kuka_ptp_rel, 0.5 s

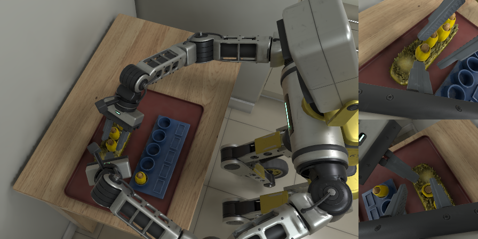R joints 77 12 -59 72 -109 74 -5, 592 38 873, 34 51 -79, 83 -55 0, 44. L joints 75 30 -64 67 -78 68 -46, 600 74 840, 19 -69 -70, -97 -26 0, 0. Torso joints 241. Base. Camera 398 430 1725, 0 -48 -88, -100 -3 2

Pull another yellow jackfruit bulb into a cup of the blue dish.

R: PTP_REL {A1 0.55, A2 -0.01, A3 0.73, A4 -3.78, A5 1.92, A6 0.11, A7 -4.76}
L: PTP_REL {A1 0.01, A2 -0.07, A3 -0.01, A4 -0.12, A5 -0.01, A6 0.01, A7 -0.05}
